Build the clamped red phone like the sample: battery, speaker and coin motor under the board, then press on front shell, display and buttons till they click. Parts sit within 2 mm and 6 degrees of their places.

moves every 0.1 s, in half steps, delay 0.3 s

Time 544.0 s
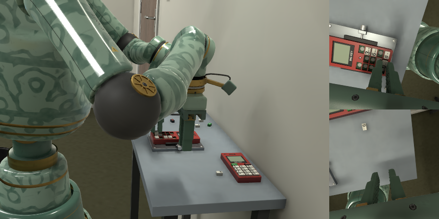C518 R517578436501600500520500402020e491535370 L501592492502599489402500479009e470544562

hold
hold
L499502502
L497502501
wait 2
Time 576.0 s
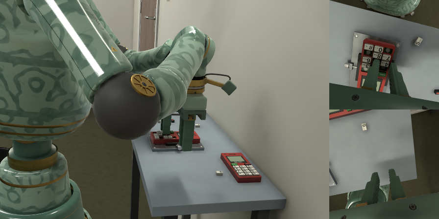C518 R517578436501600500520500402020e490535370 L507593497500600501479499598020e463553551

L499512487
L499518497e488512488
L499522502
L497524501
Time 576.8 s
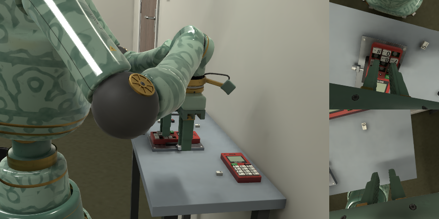C518 R517578436501600500520500402020e490535370 L506594493500600501478499598020e464553547

L499492502
L499466502
L503462514498498499500
L503478534500496500507
L509486567500490500500
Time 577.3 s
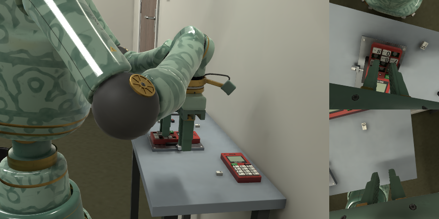C518 R517578436501600500520500402020e490535370 L506593493499600502478498598020e464553548

L516488598500484500500e479490567
L519494612500482500500e467492569
L516502613500484500500e464490565
L516510613500484500500e461490557
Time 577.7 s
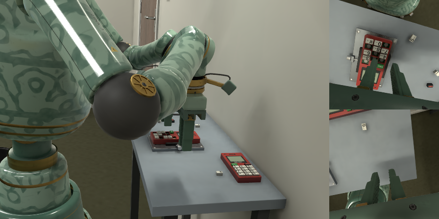C518 R517578436501600500520500402020e490535370 L508587501500600501474499597027e466550555

L518516609502484501500e461494547
L512518585502486501500
L509514556500490500500
L504508528
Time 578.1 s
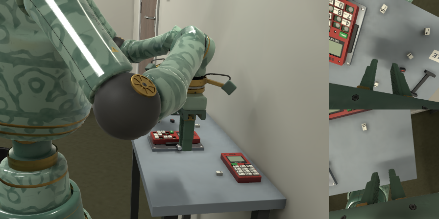C518 R517578436501600500520500402020e491535370 L511587522500600501463499593027e458548570

hold
hold
hold
hold
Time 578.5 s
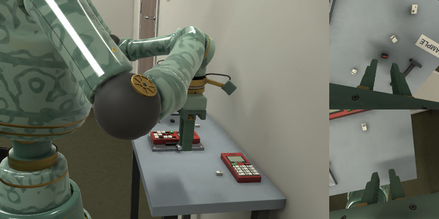C518 R517578436501600500520500402020e491535370 L514590539499600500455499589027e453547575

hold
hold
L501500498
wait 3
L498520499
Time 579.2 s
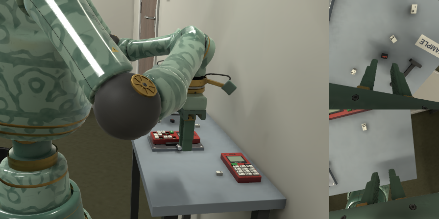C518 R517578436501600500520500402020e491535370 L514590539500600501455499589027e453548575

L498540499
L498540499
L500530500
L500518500
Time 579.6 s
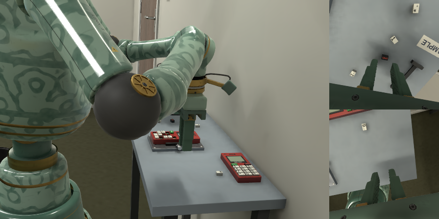C518 R517578436501600500520500402020e491535370 L514592539499600501455499589027e452548574

hold
L500502500
L498500499
hold
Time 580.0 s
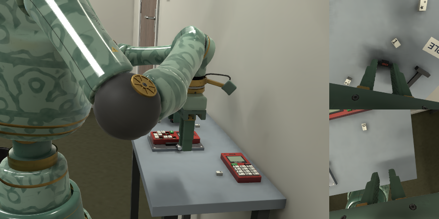C518 R517578436501600500520500402020e491535370 L514599539499600501455499589027e451551572

hold
hold
L500500500500500500493
hold
hold
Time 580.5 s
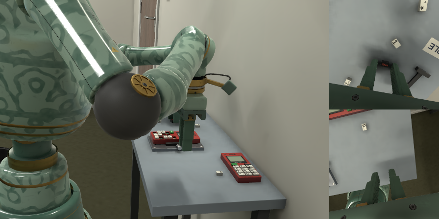C518 R517578436501600500520500402020e491535370 L514599539500600501455499589027e450551572

L500498500500500500493
hold
L500500500500500500494
hold
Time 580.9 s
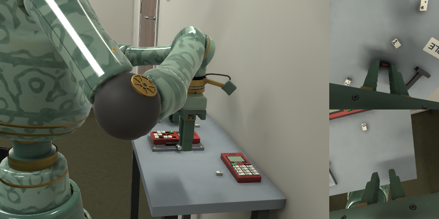C518 R517578436501600500520500402020e491535370 L514599539500600501455499589014e450551572

hold
L498488499
L497470501e505494504
L499456493500502500500
L500452478500504500500
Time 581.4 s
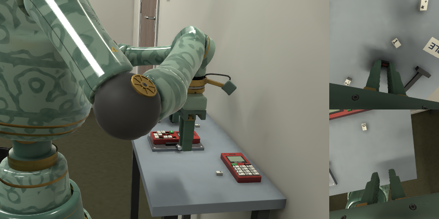C518 R517578436501600500520500402020e491535370 L514599539499600501455499589014e450551572

L502460449502508501500
L501472409502512501500
L501482383500516500500e550506436
L501490377498518499500e547510424
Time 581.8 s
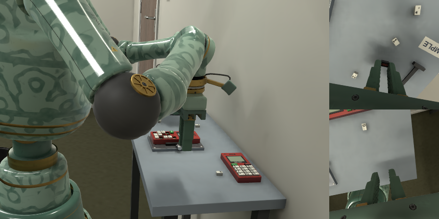C518 R517578436501600500520500402020e490535370 L514591537500600501457499590014e453549573

L500498379498518499500e541510417
L500506379500518500500e535510411
L500510396500516500500e526508417
L501510425498510499500e512504440
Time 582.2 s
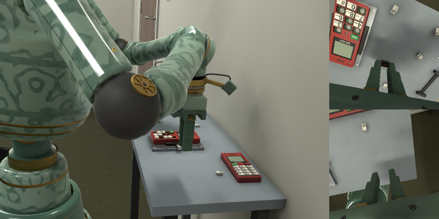C518 R517578436501600500520500402020e490535370 L514587517499600502465498594014e464549561

L499506456498506499500e504502465
L498502484
L499500497
hold
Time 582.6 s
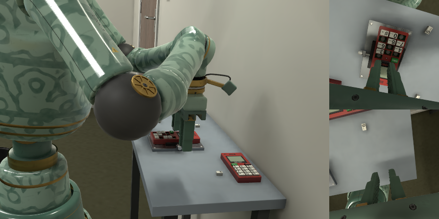C518 R517578436501600500520500402020e491535370 L514589493499600502477498597014e470550544

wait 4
L499500502
hold
hold
hold
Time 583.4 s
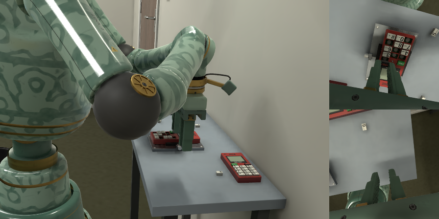C518 R517578436501600500520500402020e490535370 L515590489499600502479498598014e470551542

L500508500
L500514500
L500514500
L500512500
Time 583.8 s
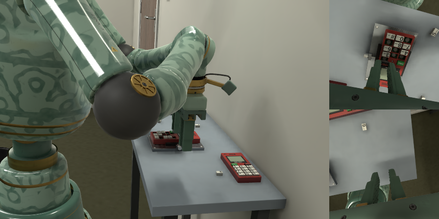C518 R517578436501600500520500402020e490535370 L515590490499600502479498598014e470551542

L500510500
L498510499
hold
hold
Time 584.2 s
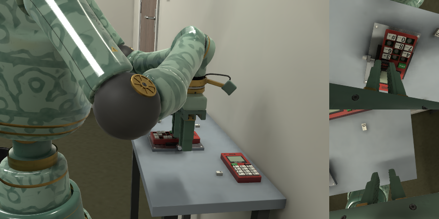C518 R517578436501600500520500402020e490535370 L515593490499600502479498598014e468551542

hold
hold
L500500500500500500510
L500500500500500500506
hold
